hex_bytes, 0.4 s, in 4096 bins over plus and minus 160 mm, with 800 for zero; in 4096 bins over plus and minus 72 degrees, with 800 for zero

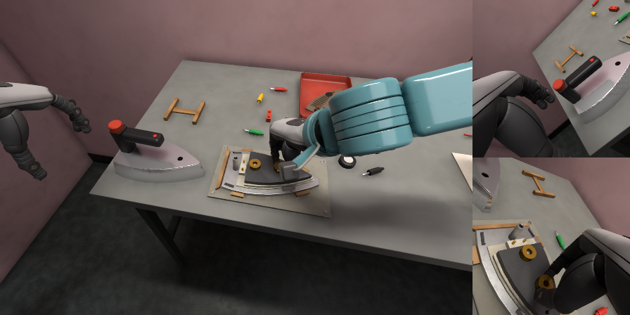R 87 352 270, -1 100 -1, -34 1 94, 8, tips 15 30 124, 15 62 126, 7 45 63. L -279 263 238, 0 100 0, -19 0 -98, 84, tips 15 3 124, 24 -96 125, 7 -97 125. Base. Camera 1202, 0 77 63, 100 0 0

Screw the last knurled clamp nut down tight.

7FF8068067F280FD39FFF800800800800800800800800800800800800800800800206800800800800800800800800800800800800
